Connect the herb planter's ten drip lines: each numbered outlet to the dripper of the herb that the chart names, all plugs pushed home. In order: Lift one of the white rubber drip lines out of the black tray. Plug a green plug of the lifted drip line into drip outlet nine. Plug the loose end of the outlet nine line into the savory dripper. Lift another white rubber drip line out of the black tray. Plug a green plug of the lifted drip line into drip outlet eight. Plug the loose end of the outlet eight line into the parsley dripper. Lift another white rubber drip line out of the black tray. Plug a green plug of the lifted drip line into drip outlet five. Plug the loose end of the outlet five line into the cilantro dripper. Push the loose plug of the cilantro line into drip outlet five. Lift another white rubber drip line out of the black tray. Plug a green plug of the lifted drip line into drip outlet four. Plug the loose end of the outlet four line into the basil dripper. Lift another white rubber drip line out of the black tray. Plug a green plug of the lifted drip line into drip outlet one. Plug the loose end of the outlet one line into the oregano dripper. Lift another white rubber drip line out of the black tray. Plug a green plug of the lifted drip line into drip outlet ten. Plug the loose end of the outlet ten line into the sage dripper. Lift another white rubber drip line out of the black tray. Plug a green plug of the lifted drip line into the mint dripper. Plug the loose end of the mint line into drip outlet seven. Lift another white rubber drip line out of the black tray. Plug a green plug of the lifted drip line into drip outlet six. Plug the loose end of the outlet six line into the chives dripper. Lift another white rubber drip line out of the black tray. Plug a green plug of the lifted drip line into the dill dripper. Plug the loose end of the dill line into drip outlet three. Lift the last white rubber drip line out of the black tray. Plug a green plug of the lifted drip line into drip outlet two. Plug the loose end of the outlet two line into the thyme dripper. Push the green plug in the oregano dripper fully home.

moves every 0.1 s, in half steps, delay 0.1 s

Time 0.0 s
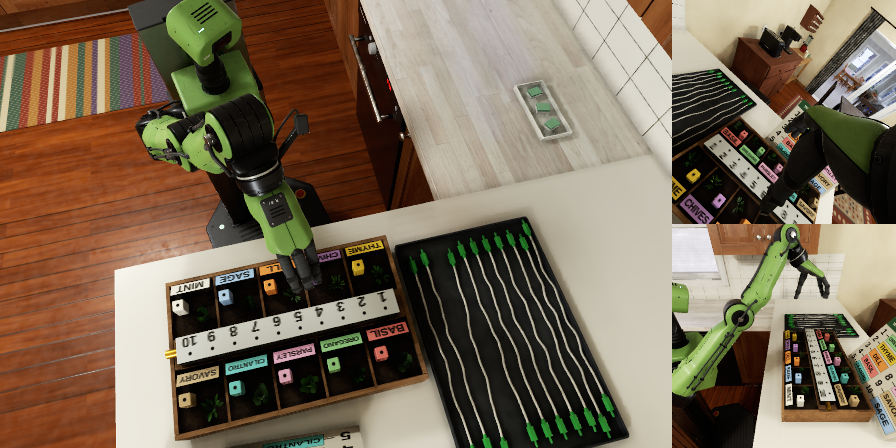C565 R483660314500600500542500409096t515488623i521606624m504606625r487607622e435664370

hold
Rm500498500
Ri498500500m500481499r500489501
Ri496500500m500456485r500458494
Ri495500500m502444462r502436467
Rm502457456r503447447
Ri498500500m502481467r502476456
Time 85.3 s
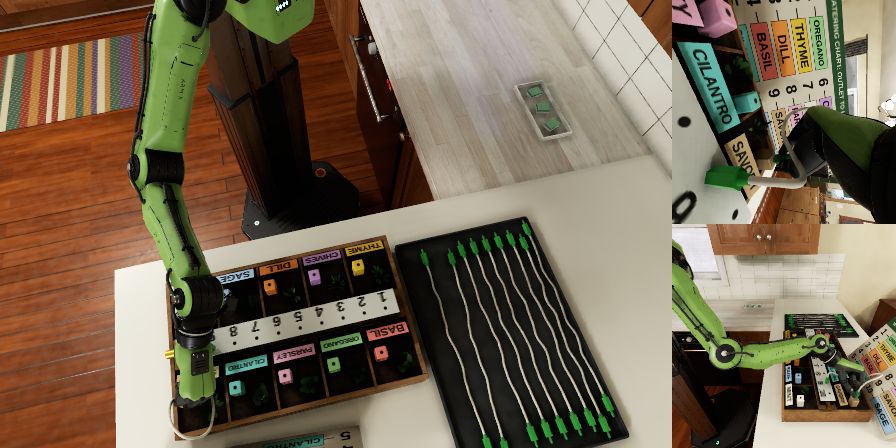C565 R423723265444576467543493410000t509538623i516559627m507545563r490543556e408684368

hold
hold
hold
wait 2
R494502506
R492504508
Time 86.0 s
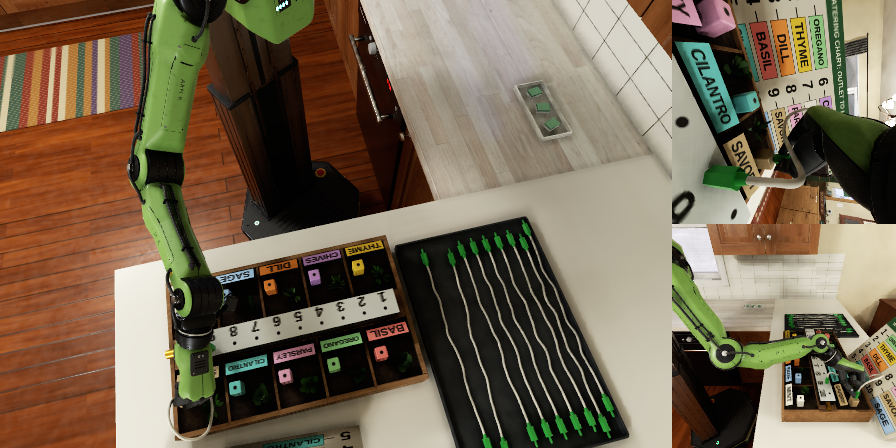C565 R423723265443576468543494410000t509538624i516559627m507545563r490543556e408684368

R492508508
R492514508
hold
hold
R492514506
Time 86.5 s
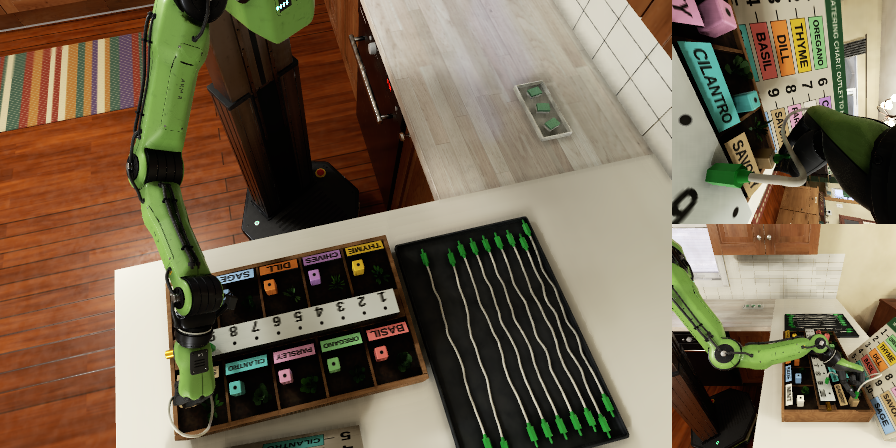C565 R423723265444576467543493410000t509538623i516559627m507545563r490543556e407684369

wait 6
R490518506
R490524506504500502500
R490528506
R488532506
R486532506
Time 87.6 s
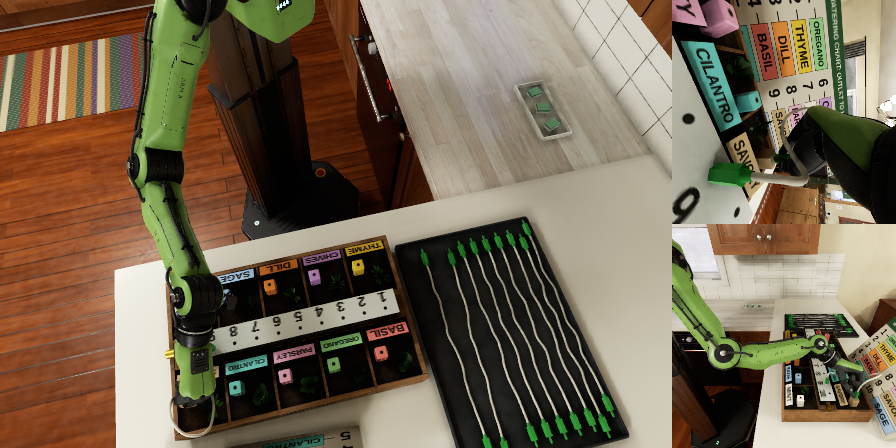C565 R423724265444576466544493411000t509539623i515559627m507545563r490543556e408684369

R486526508
R488526506
R490524506
R492512504
R494500504504504502500
R496498504
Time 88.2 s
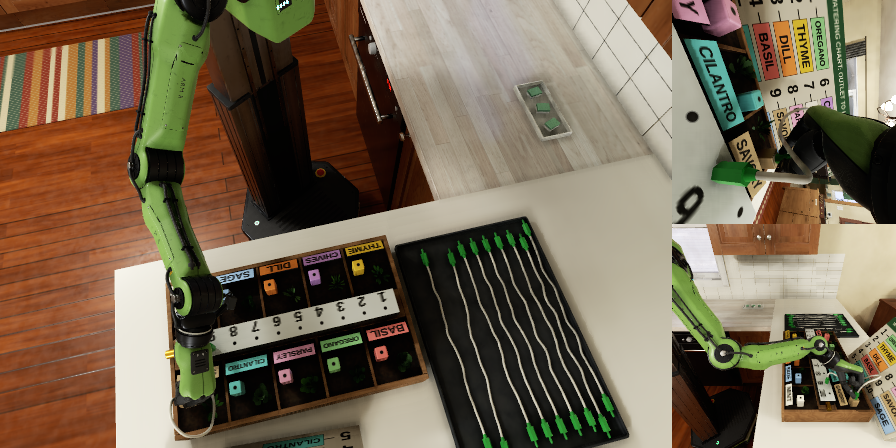C565 R423724265444576467544493410000t509539623i516559627m507545563r490543556e408684369

hold
hold
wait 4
Rt508526488i506467484m500500501
Rt507511495i503483493m500498503r500499504
Rt505493500i500502498m500500506r500500507
